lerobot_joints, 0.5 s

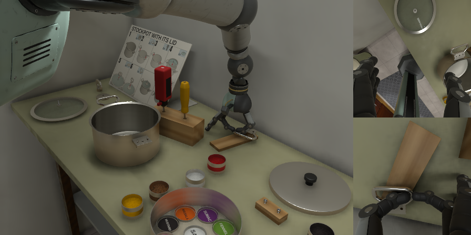R joints 76 24 -116 40 -59 14 33, 644 -345 17, 0 -1 -100, 18 98 -1, 2, tips 0 -12 129, 23 89 140, 0 7 130, -23 89 140. L joints 125 48 -125 125 -71 14 -83, 440 247 293, 0 1 -100, 41 -91 -1, 126, tips 0 76 145, 23 -74 147, 0 -74 147, -23 -74 147. Torso joints 890. Base. Camera -328 -488 588, 83 30 -47, 34 -94 0
{"right_j1.pos": 75.8, "right_j2.pos": 24.4, "right_j3.pos": -116.2, "right_j4.pos": 40.0, "right_j5.pos": -58.7, "right_j6.pos": 13.8, "right_j7.pos": 33.4, "right_grip.pos": 2, "right_thumb_x.pos": 0.0, "right_thumb_y.pos": -12.4, "right_thumb_z.pos": 128.8, "right_index_x.pos": 23.0, "right_index_y.pos": 88.7, "right_index_z.pos": 140.0, "right_middle_x.pos": 0.0, "right_middle_y.pos": 7.2, "right_middle_z.pos": 130.1, "right_ring_x.pos": -23.0, "right_ring_y.pos": 88.8, "right_ring_z.pos": 139.8, "left_j1.pos": 125.3, "left_j2.pos": 47.5, "left_j3.pos": -125.3, "left_j4.pos": 125.1, "left_j5.pos": -70.9, "left_j6.pos": 14.0, "left_j7.pos": -83.2, "left_grip.pos": 100, "left_thumb_x.pos": 0.0, "left_thumb_y.pos": 75.7, "left_thumb_z.pos": 144.9, "left_index_x.pos": 23.0, "left_index_y.pos": -74.0, "left_index_z.pos": 146.6, "left_middle_x.pos": 0.0, "left_middle_y.pos": -74.0, "left_middle_z.pos": 146.6, "left_ring_x.pos": -23.0, "left_ring_y.pos": -74.0, "left_ring_z.pos": 146.6, "t1.pos": 890.2, "forward.pos": 0.0, "left.pos": 0.0, "turn_left.pos": 0.0}

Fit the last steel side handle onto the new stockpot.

{"right_j1.pos": 75.0, "right_j2.pos": 27.8, "right_j3.pos": -110.5, "right_j4.pos": 47.1, "right_j5.pos": -60.9, "right_j6.pos": 7.2, "right_j7.pos": 45.6, "right_grip.pos": 0, "right_thumb_x.pos": 0.0, "right_thumb_y.pos": -9.4, "right_thumb_z.pos": 126.8, "right_index_x.pos": 23.0, "right_index_y.pos": 82.8, "right_index_z.pos": 143.5, "right_middle_x.pos": 0.0, "right_middle_y.pos": 3.2, "right_middle_z.pos": 128.1, "right_ring_x.pos": -23.0, "right_ring_y.pos": 80.2, "right_ring_z.pos": 144.2, "left_j1.pos": 125.3, "left_j2.pos": 47.5, "left_j3.pos": -125.4, "left_j4.pos": 125.1, "left_j5.pos": -70.9, "left_j6.pos": 14.0, "left_j7.pos": -83.2, "left_grip.pos": 100, "left_thumb_x.pos": 0.0, "left_thumb_y.pos": 75.7, "left_thumb_z.pos": 144.9, "left_index_x.pos": 23.0, "left_index_y.pos": -74.0, "left_index_z.pos": 146.6, "left_middle_x.pos": 0.0, "left_middle_y.pos": -74.0, "left_middle_z.pos": 146.6, "left_ring_x.pos": -23.0, "left_ring_y.pos": -74.0, "left_ring_z.pos": 146.6, "t1.pos": 890.3, "forward.pos": 0.1, "left.pos": 0.2, "turn_left.pos": 0.0}
